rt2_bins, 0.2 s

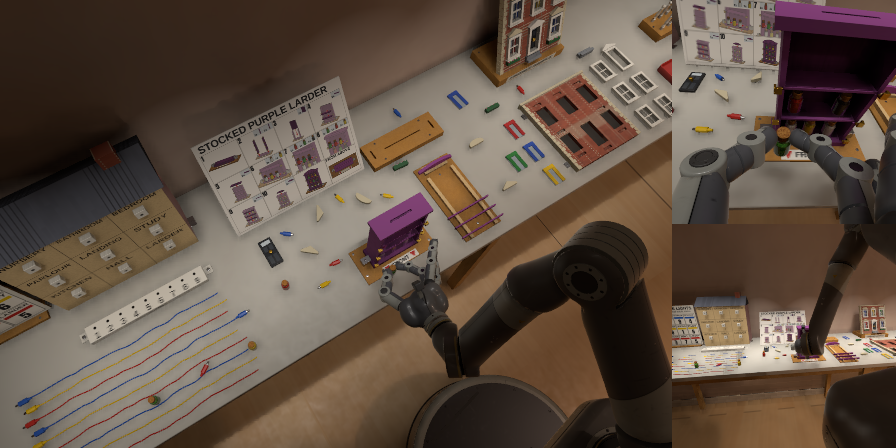R 629 -14 127, 85 -24 -47, -25 -97 5, 12, tips 0 -19 176, 30 114 166, 0 16 178, -30 105 171. Base. Camera 464 342 1300, 28 -26 -92, -68 -74 0

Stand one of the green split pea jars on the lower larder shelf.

0 134 96 131 128 128 128 255 128 128 128 128 128 128 128 128 128 128 128 128 128 128 128
